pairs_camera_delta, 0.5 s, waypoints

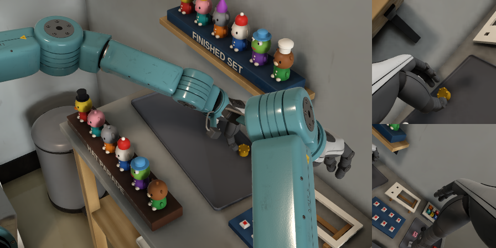R 189 92 773, 0 75 66, 82 -38 43, 96, tips 15 -12 123, 21 106 124, 4 106 125. L 134 41 1147, 10 71 69, -90 36 -24, 34, tips 15 -22 124, 24 -72 125, 6 -71 125. Base. Camera 832, 0 -75 -66

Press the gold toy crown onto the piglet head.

R: position x=-1 y=+0 z=+0 | L: position x=+0 y=+15 z=+13 grip=-14 thumb thumb_x=+0 thumb_y=-6 thumb_z=+0 index index_x=+0 index_y=+8 index_z=+0 middle middle_x=+0 middle_y=+10 middle_z=+0 | base forward=+0 left=+0 turn_left=+0.0
